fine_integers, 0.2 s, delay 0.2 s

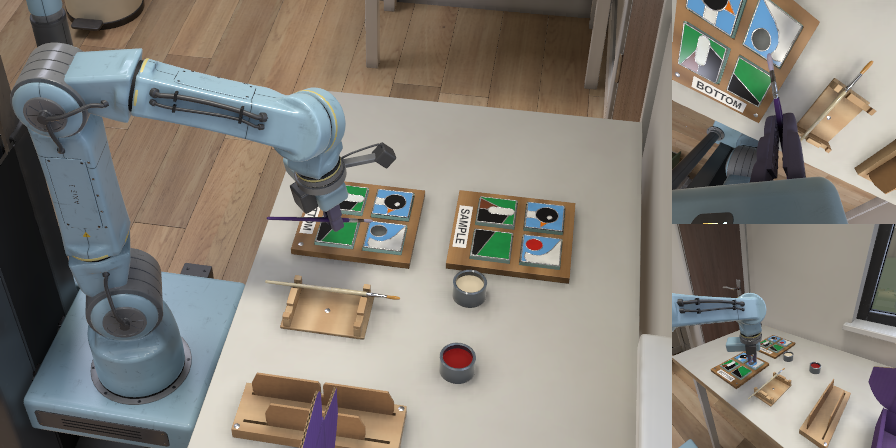R 394 33 98, 13 13 -98, 70 -72 0, 6. Camera 672 -1070 1193, -17 70 -70, 98 21 -3
39418,3295,9825,-28322,-11539,-2657,569

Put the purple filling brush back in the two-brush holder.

40756,-2393,8201,-29220,-5841,-6622,0
